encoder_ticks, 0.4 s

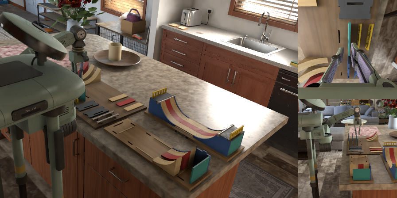R joints -94 112 65 97 63 110 82, 566 283 139, 0 -1 -100, -100 10 0, 21. Torso joints 610. Base. Camera -447 -928 837, 73 51 -46, 62 -78 10
982,3318,2785,3153,2765,3305,2985,21,610,0,0,2048

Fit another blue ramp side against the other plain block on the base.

998,3299,2830,2982,2860,3331,3165,21,611,0,0,2048
